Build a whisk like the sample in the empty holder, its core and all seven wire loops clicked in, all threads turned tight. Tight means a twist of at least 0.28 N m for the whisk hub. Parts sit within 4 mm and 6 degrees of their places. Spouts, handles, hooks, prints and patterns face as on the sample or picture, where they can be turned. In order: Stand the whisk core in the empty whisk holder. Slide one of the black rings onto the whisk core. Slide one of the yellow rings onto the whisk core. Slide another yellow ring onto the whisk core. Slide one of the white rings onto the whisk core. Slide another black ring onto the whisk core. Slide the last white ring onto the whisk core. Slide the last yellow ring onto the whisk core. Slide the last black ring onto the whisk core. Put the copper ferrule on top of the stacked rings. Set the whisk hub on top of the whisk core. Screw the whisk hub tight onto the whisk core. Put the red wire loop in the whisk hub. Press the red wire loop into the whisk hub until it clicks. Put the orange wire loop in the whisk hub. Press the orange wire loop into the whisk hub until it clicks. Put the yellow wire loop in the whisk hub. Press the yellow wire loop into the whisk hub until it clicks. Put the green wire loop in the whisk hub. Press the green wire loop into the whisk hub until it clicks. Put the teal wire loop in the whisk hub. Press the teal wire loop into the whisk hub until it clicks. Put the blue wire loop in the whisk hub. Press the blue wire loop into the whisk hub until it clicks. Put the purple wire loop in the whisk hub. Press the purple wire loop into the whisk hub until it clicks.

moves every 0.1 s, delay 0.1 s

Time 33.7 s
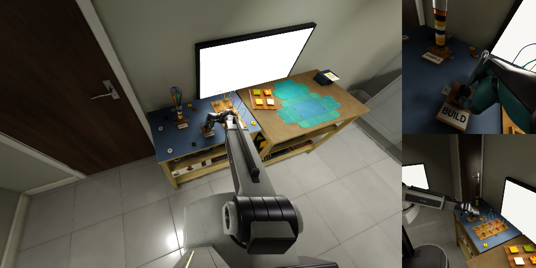C557 R510710408468594488466500594014t516522621i515569623m507533571r492529565l483530557e539656366

Rt500490500i500512500m500501505l500501507
Ri500509500m499502510r499500503l500501505
Rt499497501m499502507r499501503l499502508
Rt499500501m499502505r500501503
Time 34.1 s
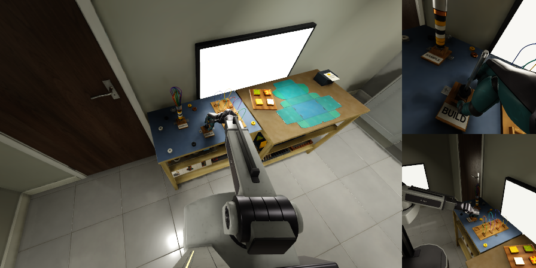C557 R510710408468594488466500594030t515512622i515581623m506534581r491530572l482531564e539656366

Rt500501500m500501503r500501503l500501506
Rm500501503r500501503l501501502
Rm500501503l501501502
Rm500501503r500500502
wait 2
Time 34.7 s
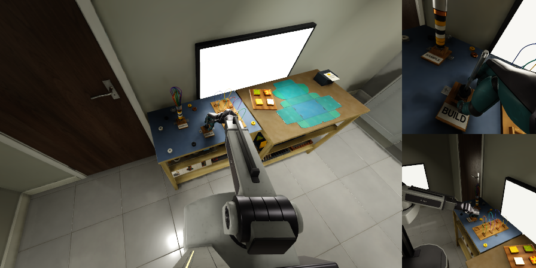C557 R510710408468594488466500594030t515513622i515582623m506536587r492531578l482532570e539656366

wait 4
R502493500500499500500
R504482499501498499500
R511469498502497498500
R519458497502495497500
